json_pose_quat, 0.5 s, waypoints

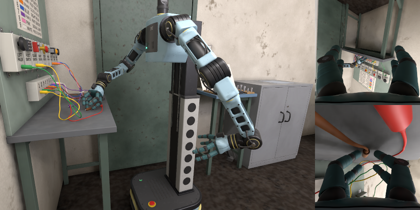R 458 -67 849, 48 60 -64, -78 63 1, 26, tips 19 -21 131, 19 21 131, -19 21 131, -19 -20 131. L 3 365 724, 64 -67 -39, 68 72 -12, 112, tips 19 66 131, 19 -66 131, -19 -66 131, -19 66 131. Base. Camera 467 991 1101, -36 -90 -24, -93 37 2
{"right": {"position": [0.458, -0.067, 0.849], "rotation": [0.382, -0.390, 0.817, 0.186], "gripper": 0.026, "thumb": [0.019, -0.021, 0.131], "index": [0.019, 0.021, 0.131], "middle": [-0.019, 0.021, 0.131], "ring": [-0.019, -0.020, 0.131]}, "left": {"position": [0.003, 0.365, 0.724], "rotation": [0.493, 0.275, 0.787, -0.251], "gripper": 0.112, "thumb": [0.019, 0.066, 0.131], "index": [0.019, -0.066, 0.131], "middle": [-0.019, -0.066, 0.131], "ring": [-0.019, 0.066, 0.131]}, "base": [0.000, 0.000, 0.000]}

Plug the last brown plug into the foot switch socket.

{"right": {"position": [0.459, -0.070, 0.846], "rotation": [0.392, -0.349, 0.835, 0.165], "middle": [-0.019, 0.020, 0.131]}, "left": {"rotation": [0.492, 0.275, 0.787, -0.250]}}
